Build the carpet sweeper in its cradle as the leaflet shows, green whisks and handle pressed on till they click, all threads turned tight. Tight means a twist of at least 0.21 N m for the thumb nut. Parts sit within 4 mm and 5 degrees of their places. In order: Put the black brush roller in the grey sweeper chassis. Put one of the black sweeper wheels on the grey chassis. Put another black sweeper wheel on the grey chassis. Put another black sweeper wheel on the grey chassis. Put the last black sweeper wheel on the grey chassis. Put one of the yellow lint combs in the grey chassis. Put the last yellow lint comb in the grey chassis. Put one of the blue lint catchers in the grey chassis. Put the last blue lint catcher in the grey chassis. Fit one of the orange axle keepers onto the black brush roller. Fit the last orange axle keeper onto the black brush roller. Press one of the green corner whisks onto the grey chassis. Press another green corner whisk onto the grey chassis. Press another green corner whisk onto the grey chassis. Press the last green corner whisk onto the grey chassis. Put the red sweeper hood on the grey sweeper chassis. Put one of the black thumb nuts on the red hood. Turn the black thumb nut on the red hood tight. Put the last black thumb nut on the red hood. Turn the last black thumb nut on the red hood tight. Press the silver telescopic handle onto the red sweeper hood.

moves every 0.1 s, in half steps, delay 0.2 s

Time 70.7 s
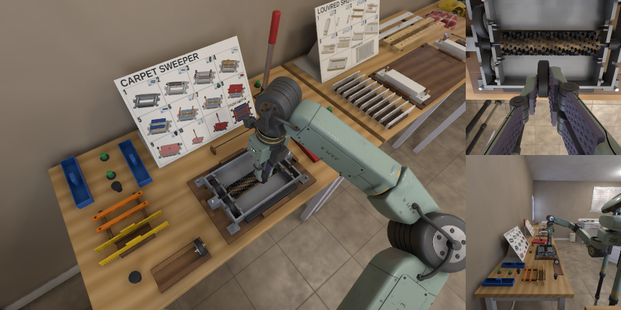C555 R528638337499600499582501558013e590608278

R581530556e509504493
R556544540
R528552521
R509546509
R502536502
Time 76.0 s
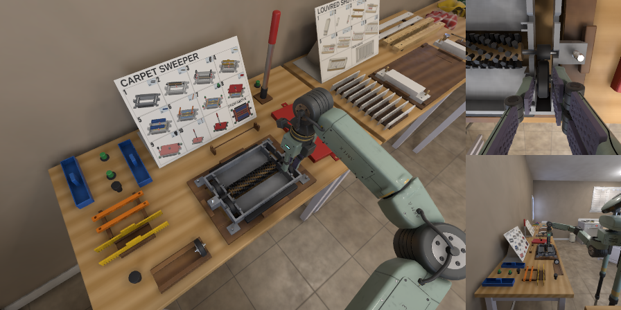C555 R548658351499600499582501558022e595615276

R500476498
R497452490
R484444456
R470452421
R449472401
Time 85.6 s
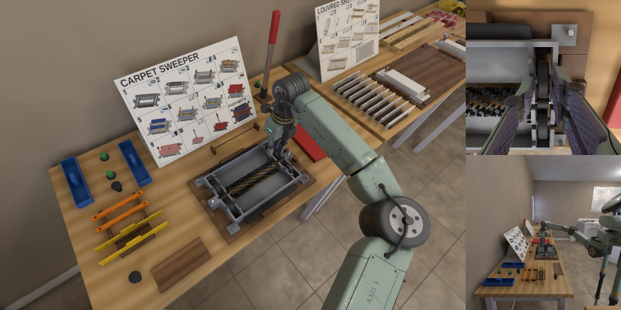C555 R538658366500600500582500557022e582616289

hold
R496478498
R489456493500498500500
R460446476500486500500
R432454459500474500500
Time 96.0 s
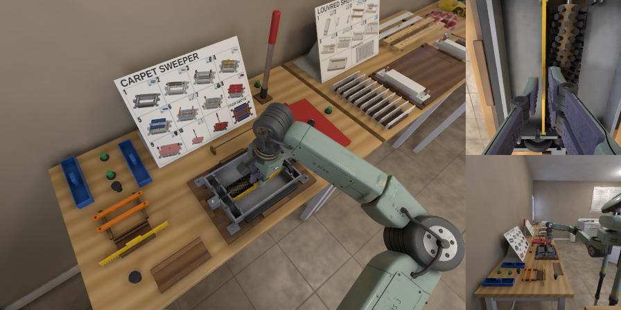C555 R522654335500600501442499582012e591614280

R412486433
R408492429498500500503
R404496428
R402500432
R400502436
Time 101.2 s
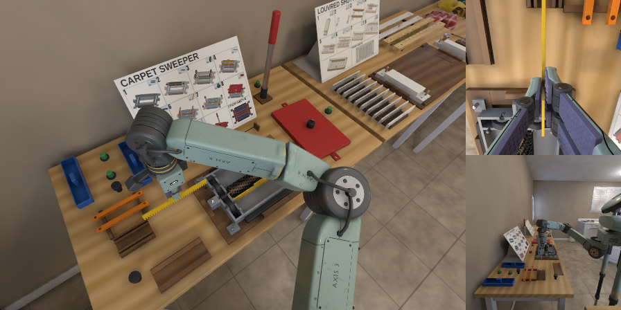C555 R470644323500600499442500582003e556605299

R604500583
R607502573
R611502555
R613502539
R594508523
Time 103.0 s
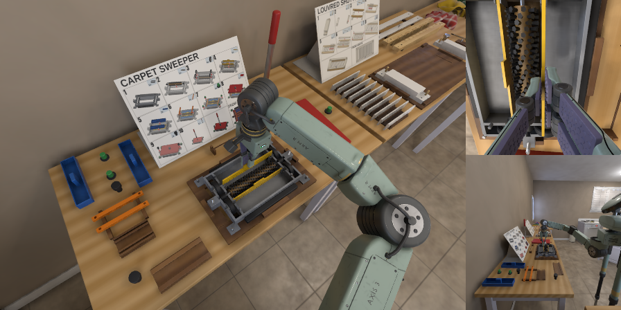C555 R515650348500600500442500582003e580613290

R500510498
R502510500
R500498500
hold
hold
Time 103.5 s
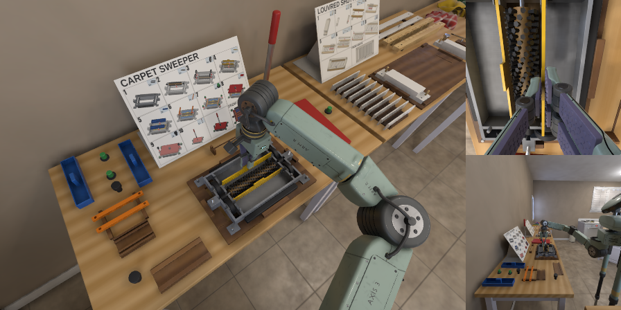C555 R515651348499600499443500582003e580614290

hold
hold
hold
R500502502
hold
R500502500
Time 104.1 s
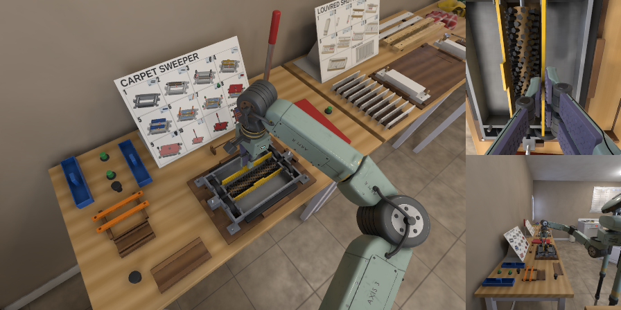C555 R515651348500600500442500582003e580614290

hold
R500502500500500498500
hold
hold
hold
R502496500
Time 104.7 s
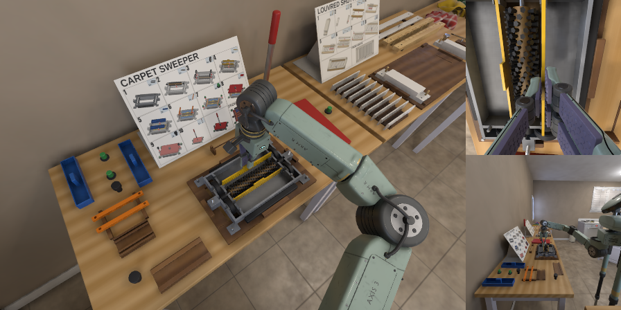C555 R515651348500600499442501582003e580614290

R502492500
R500492500
hold
hold
hold
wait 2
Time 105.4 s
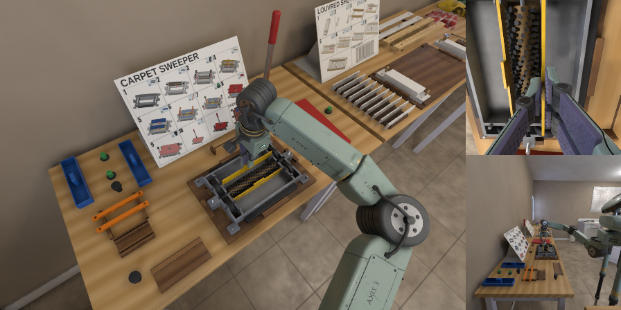C555 R515650348501600500442501582003e580613290

R502504500
R502508500
R500512500
R500512500e500492498
R500512502e498484496
R500510500e498484496
R500512500e500492496
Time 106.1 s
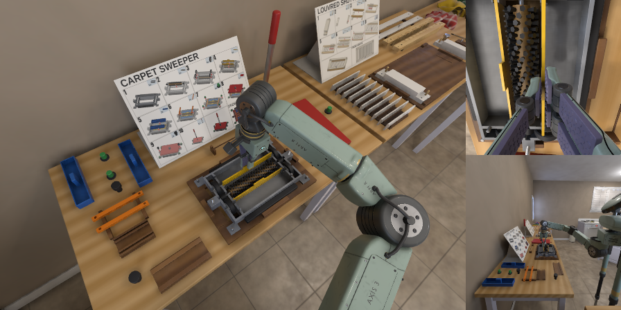C555 R516652348501600500442501582003e580612289

R502512500
R502512500
R500512500
R500512500
R500512500
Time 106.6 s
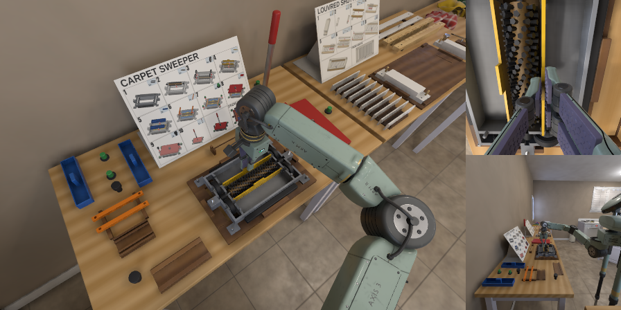C555 R516655348501600500442501582003e581612289

R500510500
hold
hold
hold
R500500500500500500510
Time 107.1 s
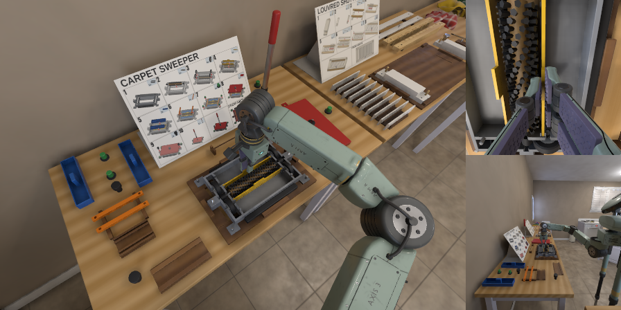C555 R516658348501600500442501582003e581613289

R500498500500500500506
hold
hold
hold
hold
hold
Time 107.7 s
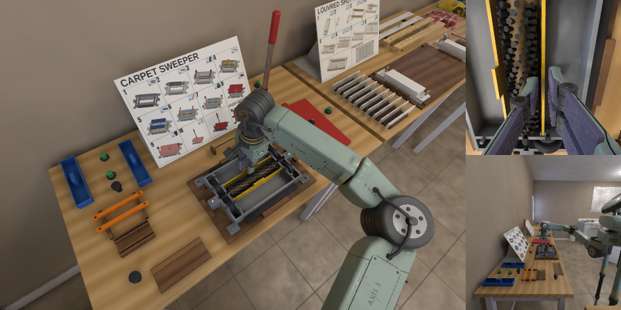C555 R516657348501600500442501582012e581613289

hold
hold
hold
R500496500
R496476500
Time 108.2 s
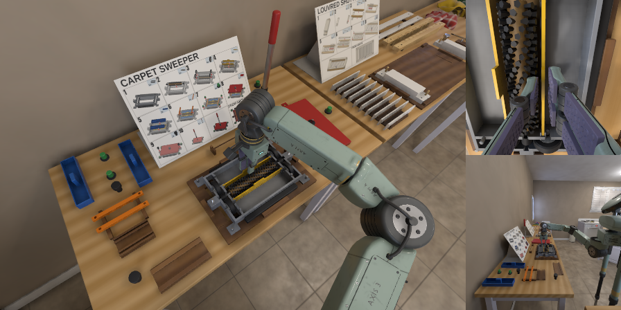C555 R516657348501600500442501582012e581613289

R488452501500496500503
R464440500500474500500
R436442500500450500505
R414458498500434500500
R404472499500426500500
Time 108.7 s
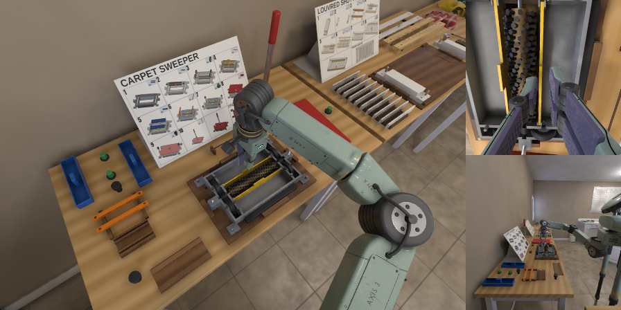C555 R511648348501600500433501575016e574608291

R400488498500424500503
R400496500500426500505
R400500498500426500500
R400500498500426500500
R400502498500426502500
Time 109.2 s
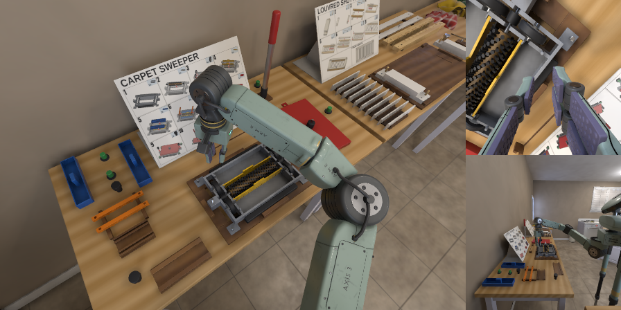C555 R486643348501600500402501519022e555609300

R402504498500428502504
R404508499500430502500
R412512499500438502500
R436516500502460500500
R458518500502478500500
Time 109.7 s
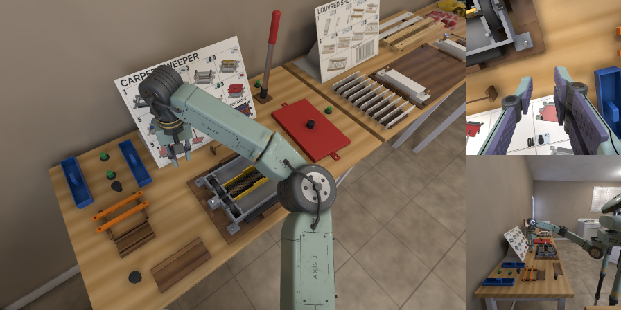C555 R461644347500600499410500457026e533611305

R480512500
hold
hold
hold
hold
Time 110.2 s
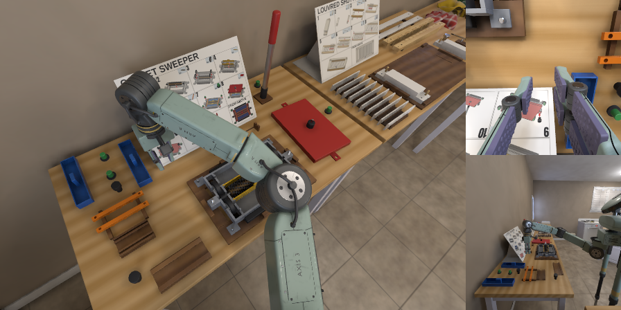C555 R453647347500600500417500444026e528612305

B502502500
B503504500
B505507500
B505508500
B506508500
B505506500
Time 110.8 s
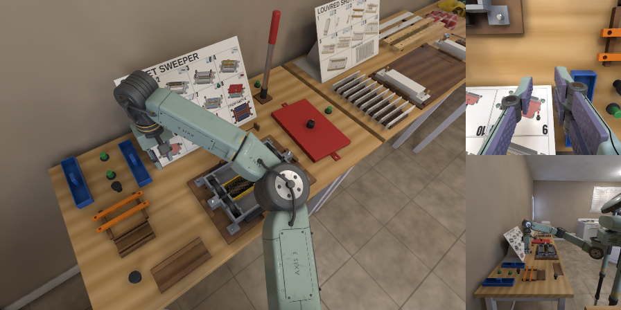C555 R451646348500600500417500445026e526612306

B504505500
hold
hold
hold
hold
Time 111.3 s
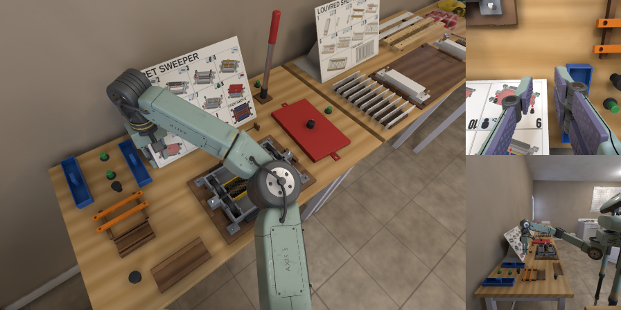C555 R448647349500600500417500445026e523612307

hold
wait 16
R485500492
R466500483
R442502472
R431506467
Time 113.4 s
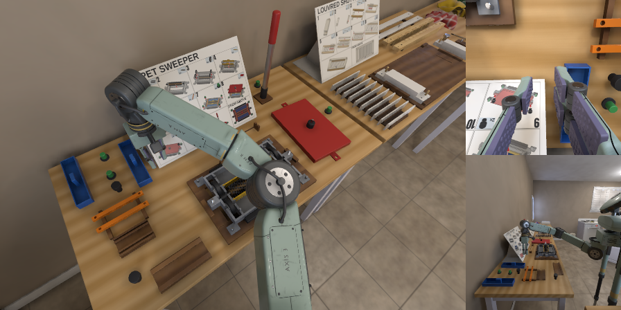C555 R445647348500600500417500444026e521612307

R437520470
R452532475
R473536487
R487528493
R498516498
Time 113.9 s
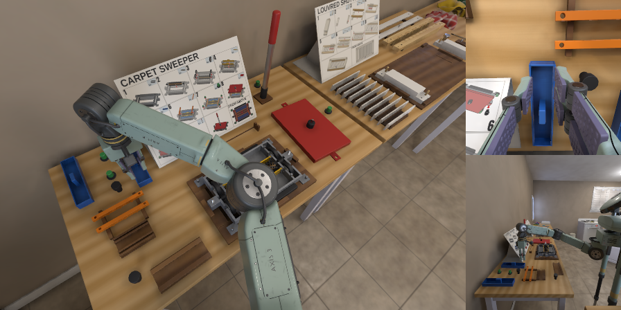C555 R431652341501600500417500444026e511614307

hold
hold
hold
B501500500
B509502500
B524505500
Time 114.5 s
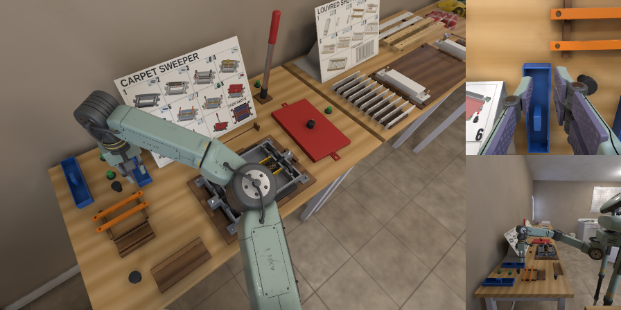C555 R431654341500600500417500445026e512615308

B539509500
R497506506 B546510500
B542509500
B528506500
hold
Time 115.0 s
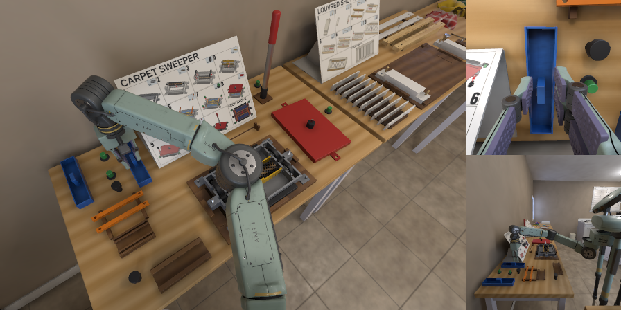C555 R422655357500600500417500445026e503615323

hold
hold
hold
hold
hold
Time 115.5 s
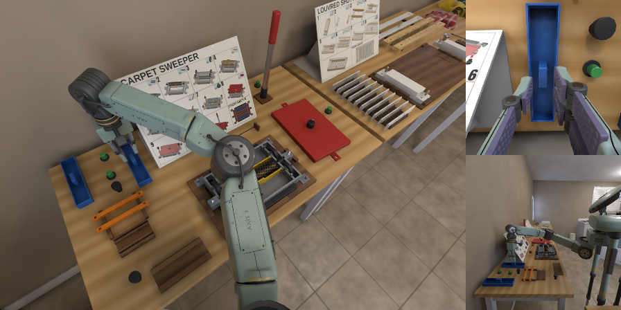C555 R421654359500600500417500445026e502615326

hold
hold
R498516502
R498530504
R500540504
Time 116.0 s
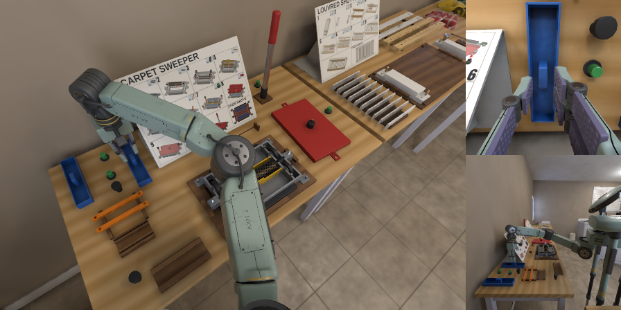C555 R421655360500600500417500445026e502616326

R500534502
R500524500
R498516500
R500510500
hold
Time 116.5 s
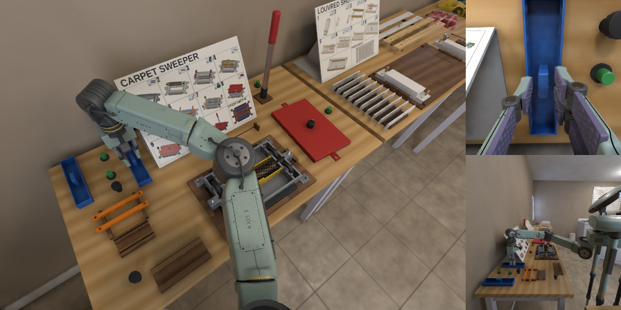C555 R421662360500600500417500445026e503620327

hold
R500500500500498500482
hold
hold
hold
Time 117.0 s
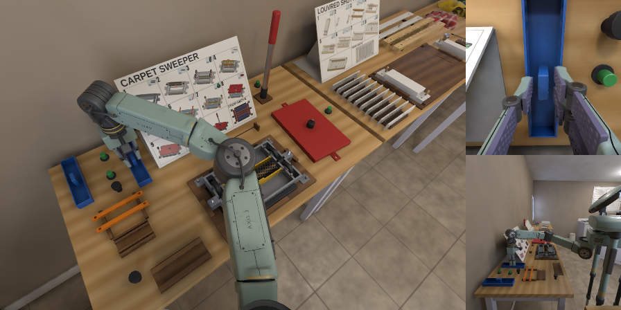C555 R421663360500600500417500444020e503620327

hold
hold
R500500500500500500496
hold
hold
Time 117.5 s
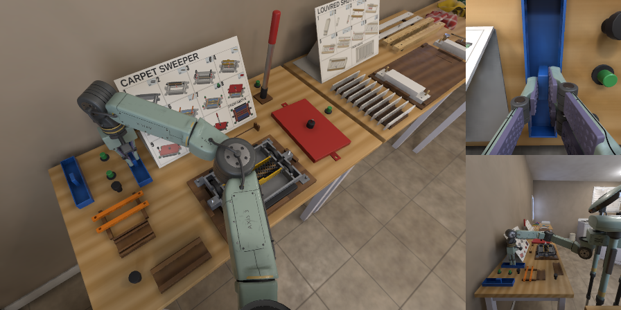C555 R421663360500600500417500444011e503620327

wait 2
R500476498
R499450492500504500500
R497422472500518500500
R495414445500532500500
R495434411500542500500
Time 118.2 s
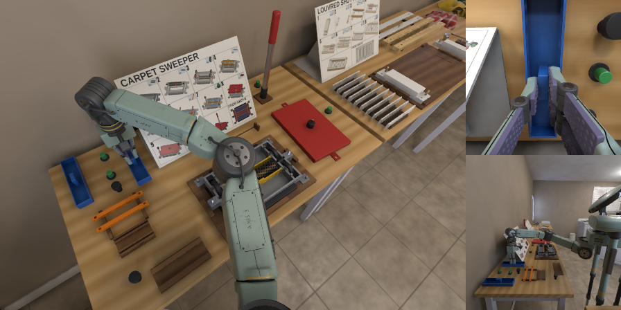C555 R421657359500600500416500446011e502615326

R502466394500544500500
R534488397498548500500
R572496421498548500500
R604500462498548500500
R621500498498548500500
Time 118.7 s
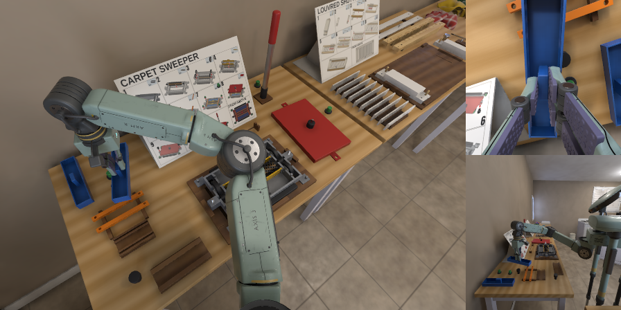C555 R424645336500600501402500481011e514608324

R626500522496548500500
R625502532496548500500
R625502536498548500500
R627500538500548498500
R623500536500546498500
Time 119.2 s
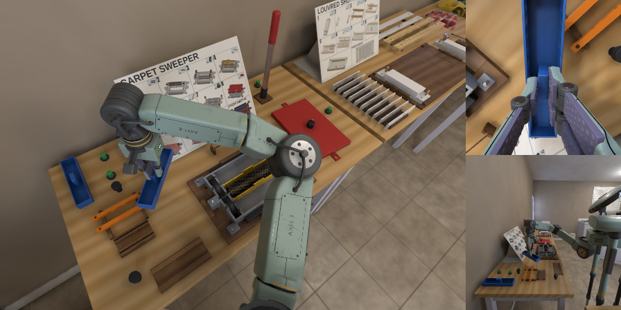C555 R455645338499600500403499523011e544608319

R623500534498546498500
R623500536498546500500
R625500536500548500500
R617504534500546500500
R608506531500540498500
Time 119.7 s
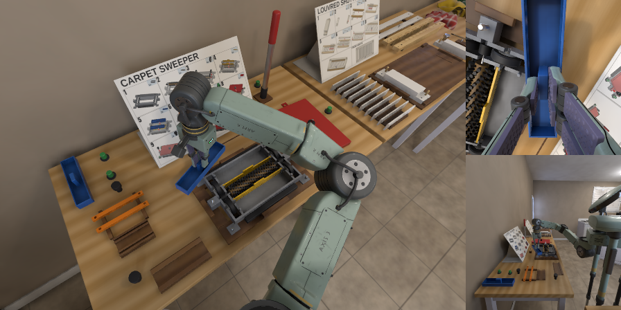C555 R487645347499600500421500561011e567609307

R588512525500530498500
R569518519500522498500
R541524512
R518524506500504500500
R504516500
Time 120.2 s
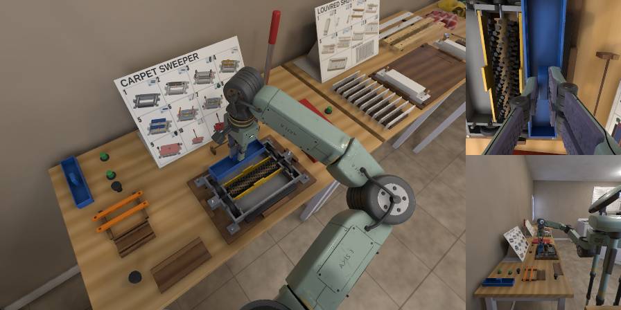C555 R510648354500600500442500581011e578612299

hold
R500500500
hold
hold
hold
R500502500500500498500
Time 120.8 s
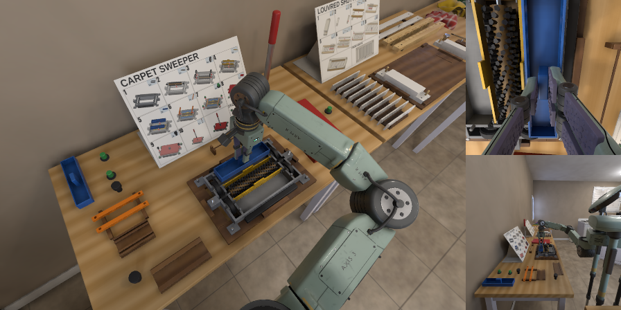C555 R511651354500600500442500581011e579613298

R500506500
R500508500
R500510500
R500510500
R500510500
R500510500
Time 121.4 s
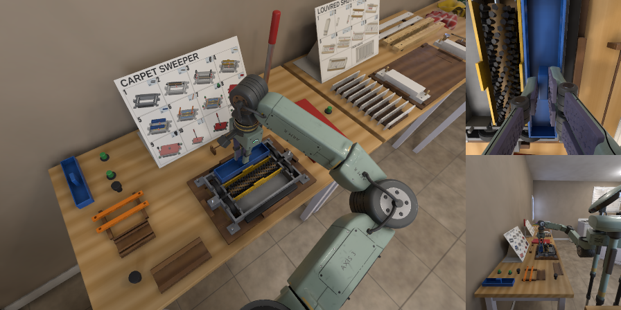C555 R511653354501600500442500581011e579614299

R500512500
R500512500
R500510500
R500508500
R500510500
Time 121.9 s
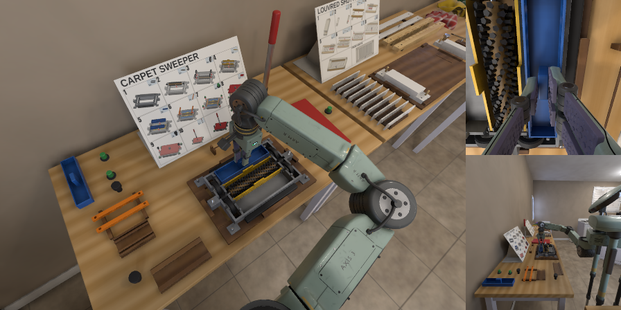C555 R511656354501600500442500581011e579616299

R500510500
R500510500
R500510500
hold
hold
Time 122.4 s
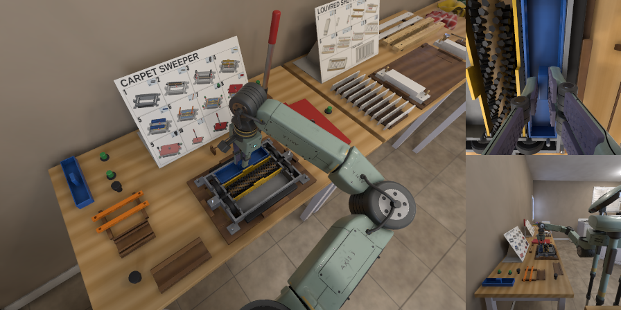C555 R511658354501600500442500581011e580617299

hold
R500500500500500500510
R500498500500500500509
hold
hold
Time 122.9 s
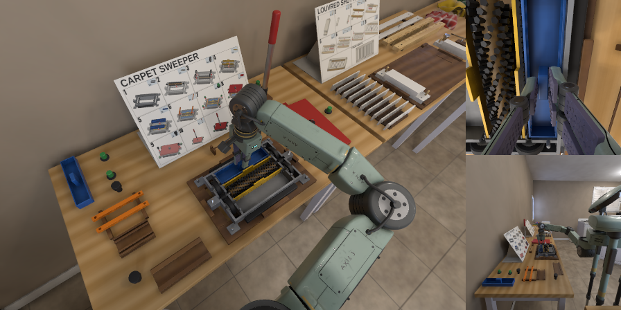C555 R511659354500600500442500582018e580617299

hold
hold
R496478498
R485456492500502500500
R450454475500514500500
R414470459500526500500e460456520
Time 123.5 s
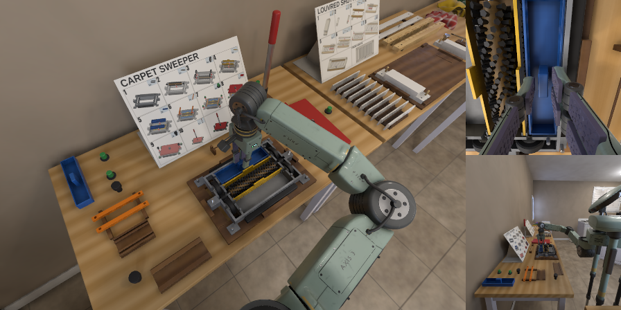C555 R510654354500600500442500582020e579615299

R390488453500536500500e447454529
R381496458500544500500
R375500468498546502500
R370500477500546502503e411474550
R369500487500546502500e402494557
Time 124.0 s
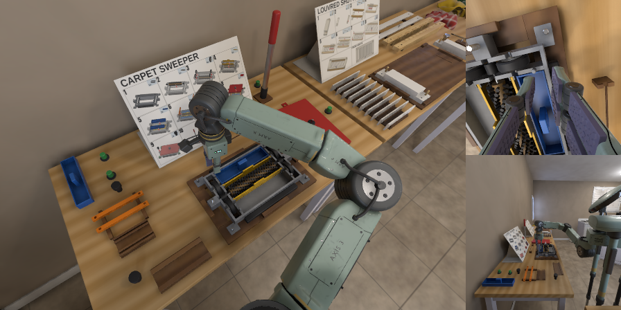C555 R483650344501600500471500596020e564604307

R372500494500546500500e396510558
R372502498500546502500e391504550
R371502500502546502500e386488533
R371498500502546502500e382504531
R369500499502548502500e377516528
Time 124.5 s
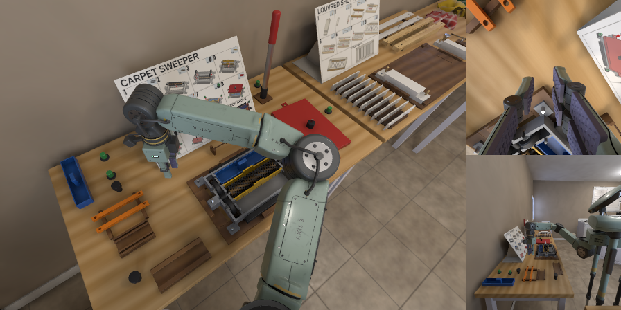C555 R450650341501600499512501599023e536602319

R371502502500546500500e376510516
R369502501502546500503e371500502
R367500501502546502503
R371500502502546502500
R373500504502546502500
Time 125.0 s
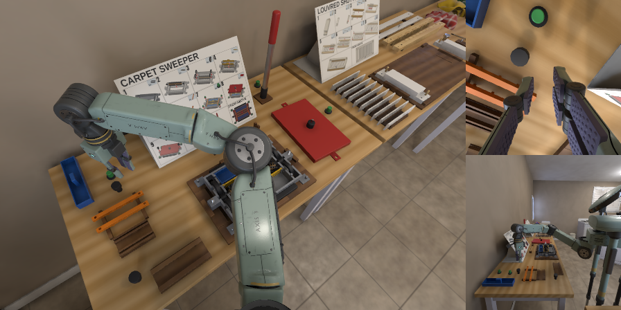C555 R416650341501600499551500586026e502604322

R371504502502546500500
R383508501502540500500
R401512502502534502500
R431516503504522502500
R455520504
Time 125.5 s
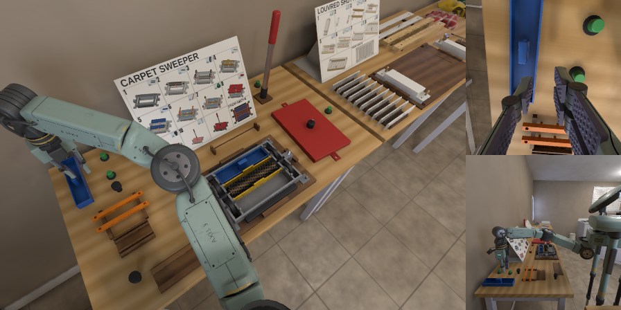C555 R386651341501600499579500562026e468608311

R482514504502504500500
R496506504
hold
hold
R500516502
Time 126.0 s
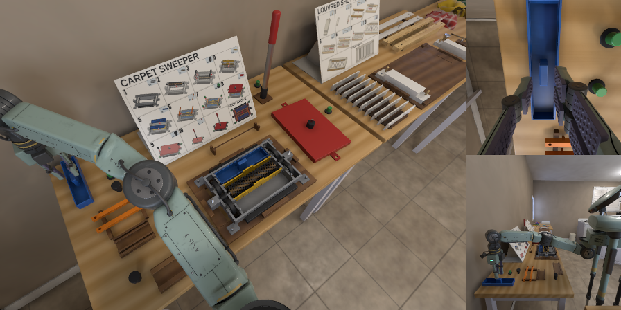C555 R380654341501600500582500557026e461611307

R498530502
R498538502
R500532502
R502524500
R500516500
